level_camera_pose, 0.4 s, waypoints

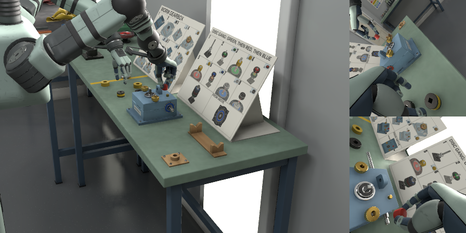R -30 557 1476, -1 100 -1, 61 1 79, 6, tips 13 27 104, 13 53 105, 6 38 53, -9 36 47. L -203 625 1708, 1 100 0, -63 0 78, 27, tips 12 -12 105, 13 -66 106, 5 -37 62, -8 -34 55. Base. Camera 695, 0 42 91, 100 -1 0
R492639619499600499561501579006t500500500i500500500m500500500r500500500 L449656677501600500437500578027t500500500i500500500m500500500r500500500 B500500500

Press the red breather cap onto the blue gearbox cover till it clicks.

R495643631500600499577501564000t501515495i502485495 Lr500500501
